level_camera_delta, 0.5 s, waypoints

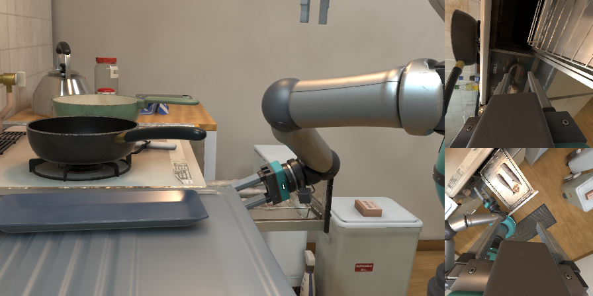R 206 -48 1188, 0 100 0, 60 0 80, 80. L 15 339 1006, -92 36 -17, 28 89 37, 40. Camera 1061, 1 21 98, 100 -4 0

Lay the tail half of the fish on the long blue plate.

R500500500 L515478551548469469512
